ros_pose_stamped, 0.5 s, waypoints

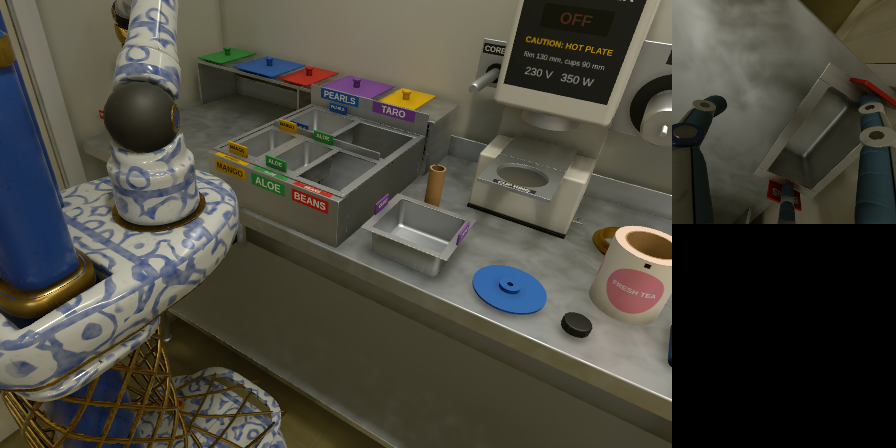R 390 477 939, -1 -1 -100, -10 99 -1, 142, tips 0 -76 146, 75 50 144, -75 49 143. Base. Camera -368 -646 1425, 70 44 -56, 56 -83 5
pose: {position: {x: 0.3896, y: 0.4771, z: 0.9393}, orientation: {x: 0.052, y: -0.999, z: 0.003, w: 0.005}}
gripper: {position: 0.1421}
thumb: {thumb_x: 0.0000, thumb_y: -0.0762, thumb_z: 0.1463}
index: {index_x: 0.0755, index_y: 0.0503, index_z: 0.1435}
middle: {middle_x: -0.0747, middle_y: 0.0492, middle_z: 0.1426}
base: {forward: 0.0000, left: 0.0000, turn_left: 0.000}

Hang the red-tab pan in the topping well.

pose: {position: {x: 0.3895, y: 0.4771, z: 0.9398}, orientation: {x: 0.051, y: -0.999, z: 0.002, w: 0.005}}
thumb: {thumb_x: 0.0000, thumb_y: -0.0754, thumb_z: 0.1463}
index: {index_x: 0.0973, index_y: 0.0429, index_z: 0.1329}
middle: {middle_x: -0.1029, middle_y: 0.0465, middle_z: 0.1264}
base: {forward: 0.0001, left: 0.0000, turn_left: 0.000}
